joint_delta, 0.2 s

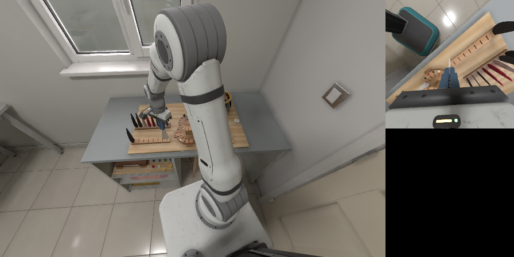R joints -14 21 118 5 44 61, 482 116 190, -6 4 -100, 78 63 -2, 2. Torso joints 516. Base. Head -20 52. Camera -6 124 760, 58 -22 -78, -35 -94 0

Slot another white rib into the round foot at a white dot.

R553472555485458538498
